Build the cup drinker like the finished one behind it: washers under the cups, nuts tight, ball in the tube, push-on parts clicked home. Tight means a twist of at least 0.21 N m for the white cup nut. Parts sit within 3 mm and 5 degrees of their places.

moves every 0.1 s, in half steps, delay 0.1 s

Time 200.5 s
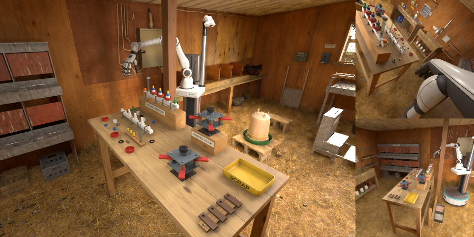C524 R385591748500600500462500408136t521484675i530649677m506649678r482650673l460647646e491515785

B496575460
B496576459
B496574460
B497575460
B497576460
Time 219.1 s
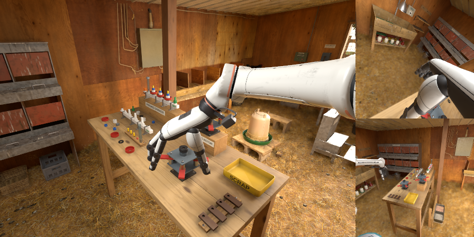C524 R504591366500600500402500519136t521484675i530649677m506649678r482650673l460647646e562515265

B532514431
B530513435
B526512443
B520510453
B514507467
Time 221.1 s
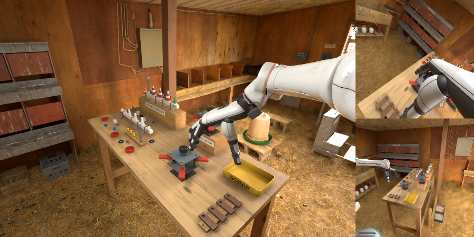C524 R532591383500600500415500553136t521484675i530649677m506649678r482650673l460647646e550515268

B507504484
B507504483
B508504483
B508504482
B508504482
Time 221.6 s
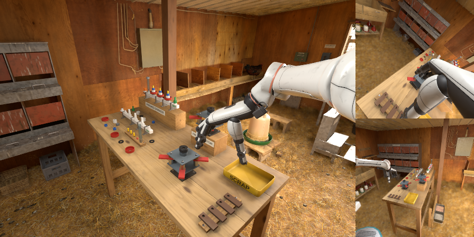C524 R538591385500600500419500558136t521484675i530649677m506649678r482650673l460647646e548515269

B508504482
B508504483
B507503484
B507503484
B507504484
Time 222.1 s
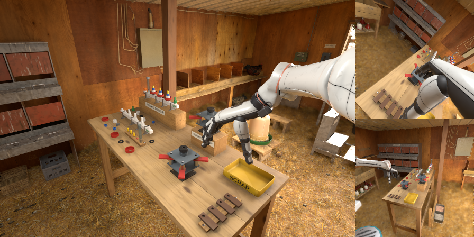C524 R544591386500600500423500563136t521484675i530649677m506649678r482650673l460647646e547515270

B507504485
B506503487
B506503487
B505503488
B505502489
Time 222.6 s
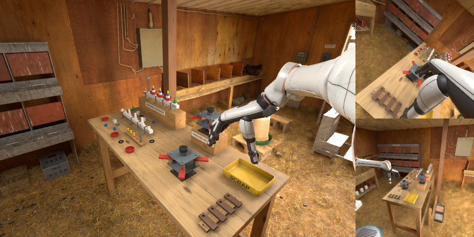C524 R549591387500600500426500568136t521484675i530648677m506649678r482650673l460647646e545515271

B504502490
B504502491
B503502493
B503501495
B502501496
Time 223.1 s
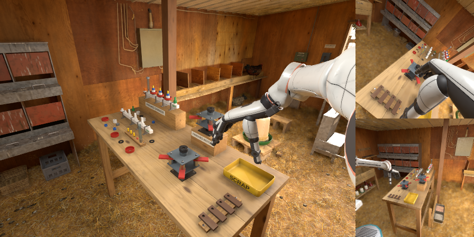C524 R551591388500600500429500570136t521484675i530649677m506649678r482650673l460647646e544515272

hold
B500501499
hold
hold
hold
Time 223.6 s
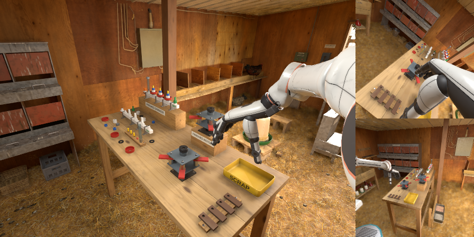C524 R552591388500600500429500570136t521484675i530649677m506649678r482650673l460647646e544515272

hold
hold
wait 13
B504498503
B515493511
B529486521
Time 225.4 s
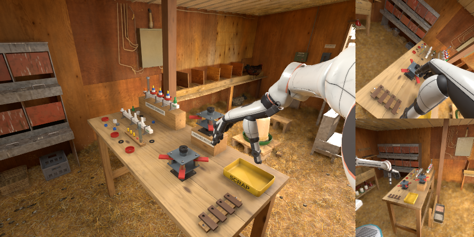C524 R552591388500600500429500570136t521484675i530648677m506649678r482650673l460647646e543515272

B537482526
B535484524
B522490515
B507497504
B498504494
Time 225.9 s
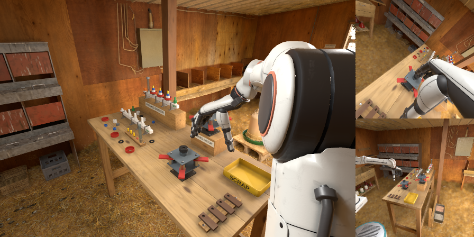C524 R532592406501600499424501565136t521484675i530649677m506649678r482650673l460647646e534515288

B496510486
B497514479
B498519472
B497523464
B496528457
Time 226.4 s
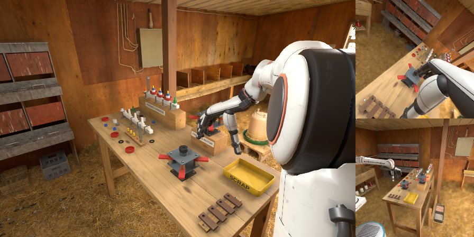C524 R539591400500600500427500568136t521484675i530649677m506649678r482650673l460647646e534515283

B495531451
B495535445
B495540439
B495542435
B494546429
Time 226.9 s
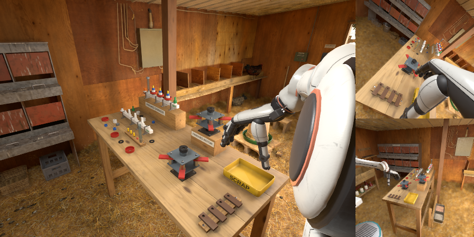C524 R559591381500600500443500582136t521484675i530649677m506649678r482650673l460647646e531515268

B494547427
B494550423
B494551421
B494551420
B494553418
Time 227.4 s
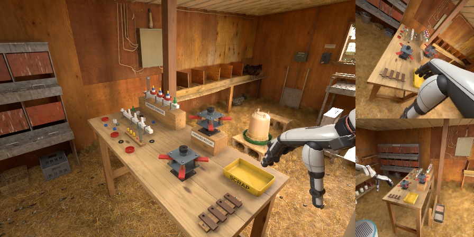C524 R581591347500600500468500595136t521484675i530649677m506649678r482650673l460647646e521515247

B494554416
B494553418
B494552420
B494551421
B494549424
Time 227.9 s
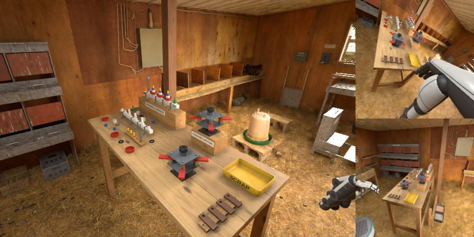C524 R592591305500600500500500600136t521484675i530649677m506649678r482650673l460647646e505515229

B494548425
B494546430
B495543434
B495539440
B495535446
